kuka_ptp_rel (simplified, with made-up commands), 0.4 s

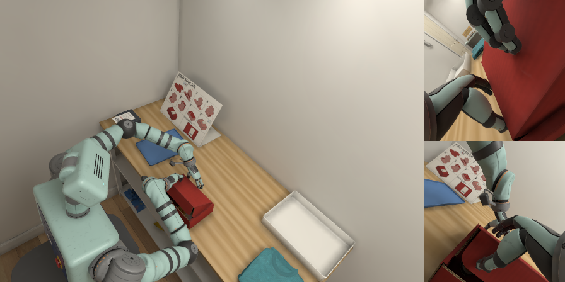R joints 58 13 -54 114 140 123 -149, 465 74 929, 25 19 -95, 96 4 26, 59, tips 12 2 105, 18 74 105, 3 74 105. L joints 94 40 -99 68 -55 48 106, 580 58 855, 0 0 -100, -11 99 0, 66, tips 14 1 104, 18 -79 106, 3 -78 106. Torso joints 219. Base. Camera 14 -565 2012, 51 49 -70, 76 -64 11

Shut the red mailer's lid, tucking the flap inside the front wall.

R: PTP_REL {A1 0.55, A2 0.58, A3 -0.20, A4 -1.08, A5 2.64, A6 -1.28, A7 1.39}
R: GRIP(42.7)
R: SET_thumb({thumb_x 0.2, thumb_y 1.5, thumb_z -0.7})
L: GRIP(65.4)
L: SET_thumb({thumb_x -1.1, thumb_y -0.7, thumb_z -0.1})
L: SET_index({index_x -0.1, index_y -0.1, index_z -1.0})
